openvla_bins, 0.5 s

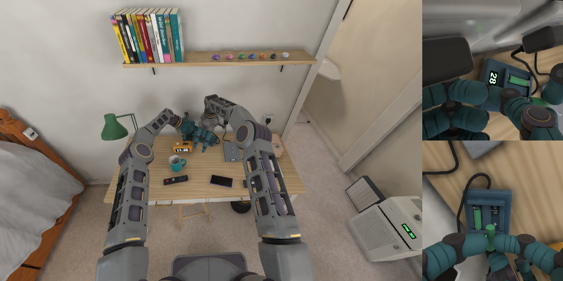R -23 -47 1287, -8 53 85, -45 74 -50, 5, tips 0 -21 209, 37 138 226, 0 12 211, -37 131 229. L -87 -40 1337, 58 34 74, 82 -19 -55, 0, tips 0 0 232, 37 -18 173, 0 -18 174, -37 -18 173. Camera 988, 0 -69 -72

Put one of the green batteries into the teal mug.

119 131 100 129 125 133 0 128 126 129 128 125 129 128 130 130 128 131 127 128 128 128 128 128 128 0 128 128 128 128 128 128 128 128 128 128 128 128
